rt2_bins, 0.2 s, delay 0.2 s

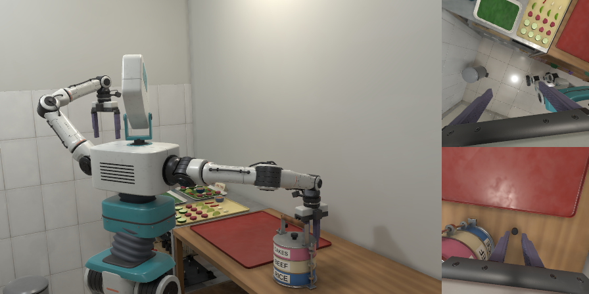R 341 -610 884, 0 1 -100, 84 -54 0, 34. L 299 395 1285, 0 0 -100, 0 -100 0, 128. Base. Camera -1226 -1109 1568, 86 49 -17, 49 -87 -3

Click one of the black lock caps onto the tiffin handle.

0 127 128 115 128 128 128 188 128 128 128 128 128 128 0 128 128 128
